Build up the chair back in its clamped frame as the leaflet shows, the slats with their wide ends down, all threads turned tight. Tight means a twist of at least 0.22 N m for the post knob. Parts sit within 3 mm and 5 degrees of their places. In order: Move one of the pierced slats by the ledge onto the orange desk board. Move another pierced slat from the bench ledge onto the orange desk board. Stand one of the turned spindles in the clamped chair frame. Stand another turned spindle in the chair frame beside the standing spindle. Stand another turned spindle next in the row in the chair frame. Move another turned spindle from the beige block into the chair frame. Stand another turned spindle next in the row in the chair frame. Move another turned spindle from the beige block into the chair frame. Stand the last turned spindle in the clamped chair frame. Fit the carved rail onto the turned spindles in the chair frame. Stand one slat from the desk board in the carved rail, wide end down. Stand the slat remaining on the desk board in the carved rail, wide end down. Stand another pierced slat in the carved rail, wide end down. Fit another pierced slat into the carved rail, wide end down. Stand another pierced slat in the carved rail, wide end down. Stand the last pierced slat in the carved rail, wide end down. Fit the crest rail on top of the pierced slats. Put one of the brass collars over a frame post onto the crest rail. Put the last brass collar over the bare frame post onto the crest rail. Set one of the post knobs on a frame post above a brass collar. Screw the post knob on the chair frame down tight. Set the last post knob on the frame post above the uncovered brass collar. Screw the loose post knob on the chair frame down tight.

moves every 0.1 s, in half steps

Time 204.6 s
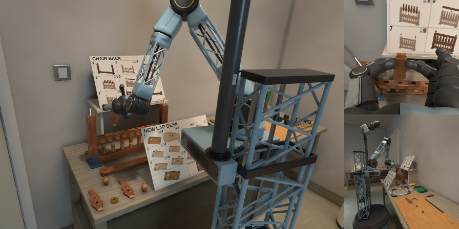C520 R426601540445529578582501557019t500476658i530595676m500519660r470595677e508478512

R500418500
R499404502
R504394501
R511392506499500497500
R517398512499500496500
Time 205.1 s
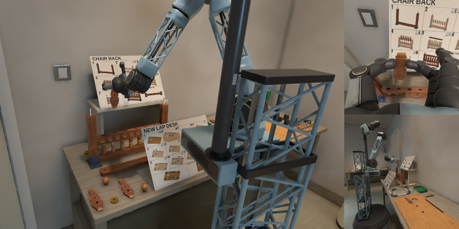C520 R427574541446530578582500557019t500476658i530595676m500519660r470595677e532462500

R530408524500500494500
R543420533500500489500
R560438545499498485500
R575460557498498482500
R583482564497498480500
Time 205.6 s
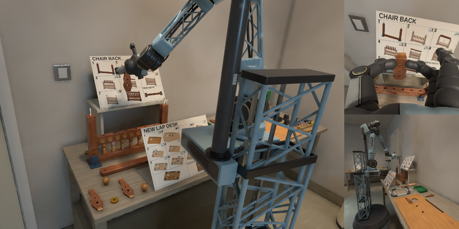C520 R443558553449538577581490558019t500476658i530595676m500519660r470595677e559452483

R585500565497498478500
R585514565497498478500
R585522565497498480500
R583524564497498480500
R583524564497498478500
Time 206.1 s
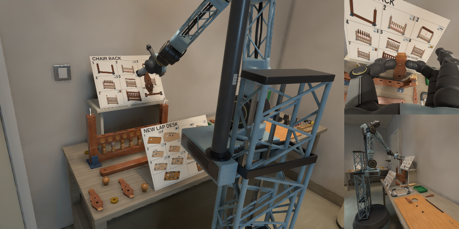C520 R466562571455549575576476561019t500476658i530595676m500519660r470595677e570450475

R583522564497498478500
R585524565497498480500
R585524565497498480500
R585524565497496480500
R583524564497496480500
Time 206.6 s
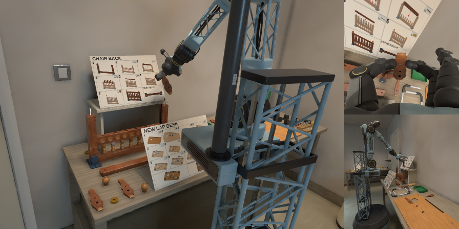C520 R489569588463559572567463564019t500476658i530595676m500519660r470595677e573450475

R585524565497496480500
R584524567497496480500
R585524565497496480500
R583524564496496482500
R585526565494496481500
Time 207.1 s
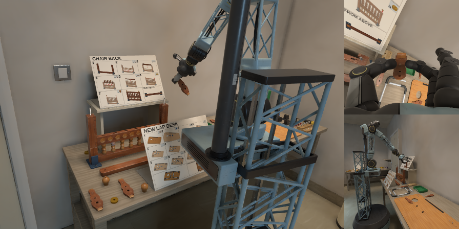C520 R512576606472568568556455569019t500476658i530595676m500519660r470595677e572450482

R584526567495496479500
R585526565497496480500
R585526565496494482500
R587526566494494481500
R588526568494494481500
